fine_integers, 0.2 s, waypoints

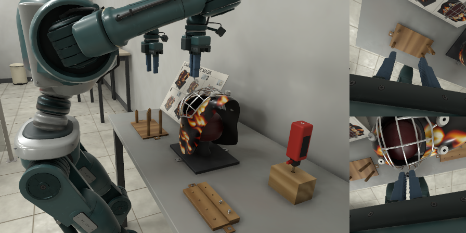R 405 -48 319, 1 -1 -100, 11 -99 1, 8. L 345 300 271, 1 0 -100, 30 -95 0, 46. Base. Camera 66 -847 489, 30 89 -35, 95 -32 2
40475,-4767,31942,31243,1686,80,785,34513,29986,27113,31037,4789,130,4635,0,0,0

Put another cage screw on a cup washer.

41067,-125,30342,31304,1700,157,0,34506,29986,27116,31026,4787,125,4635,5,4,1
